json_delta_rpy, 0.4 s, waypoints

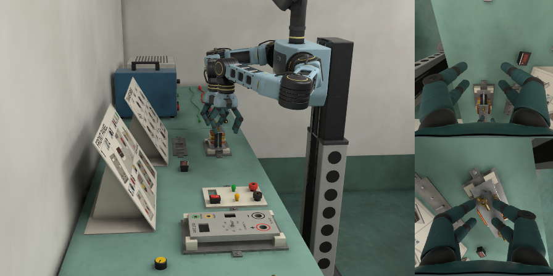R 372 -23 112, 0 0 -100, -89 45 0, 27, tips 19 -21 131, 19 22 131, -19 22 131, -19 -22 132. L 363 236 161, 0 0 -100, 100 -1 0, 55, tips 19 36 131, 19 -35 131, -19 -35 131, -19 36 131. Base. Camera 582 1778 635, -9 -95 -31, -100 10 1

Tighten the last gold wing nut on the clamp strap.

{"right": {"position": {"x": -0.1, "y": -1.0, "z": -1.2}, "grip": 0.14, "thumb": {"thumb_x": 0.0, "thumb_y": 5.0, "thumb_z": 0.1}, "index": {"index_x": 0.0, "index_y": -6.9, "index_z": -0.3}, "middle": {"middle_x": 0.0, "middle_y": -6.2, "middle_z": -0.1}, "ring": {"ring_x": 0.0, "ring_y": 7.0, "ring_z": -0.3}}, "left": {"position": {"x": -0.2, "y": -0.3, "z": 0.1}, "grip": 0.50, "thumb": {"thumb_x": 0.0, "thumb_y": 0.2, "thumb_z": 0.0}, "index": {"index_x": 0.0, "index_y": -0.3, "index_z": 0.0}, "middle": {"middle_x": 0.0, "middle_y": -0.3, "middle_z": 0.0}, "ring": {"ring_x": 0.0, "ring_y": 0.5, "ring_z": 0.0}}}
